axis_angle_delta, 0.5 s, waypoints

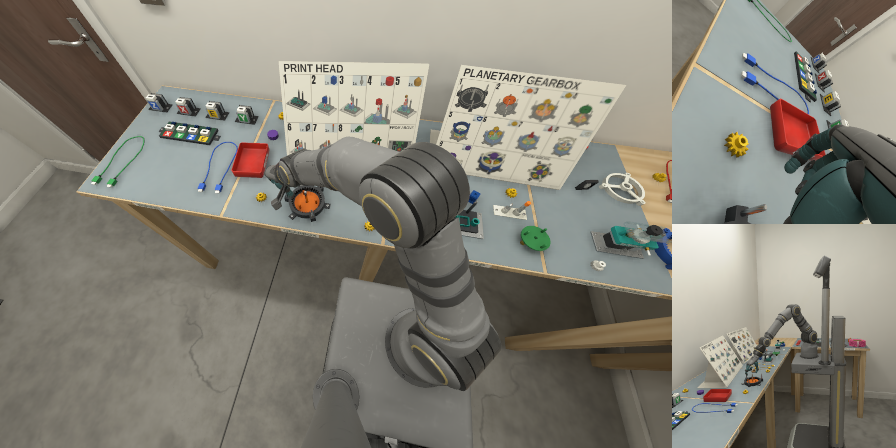R 392 404 90, 11 -3 -99, 53 85 4, 40, tips 13 3 100, 13 73 100, 5 37 62. Base. Camera 2 172 686, 46 9 -89, 19 -98 0

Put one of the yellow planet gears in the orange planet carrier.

position: 1.2 8.4 -4.2; rotation: 0.45 0.41 -0.80 9.7; gripper: 1.8; thumb: 0.1 1.5 -0.9; index: 0.1 -1.4 -0.8; middle: 0.0 0.0 -0.1
base: 0.0 0.0 0.0
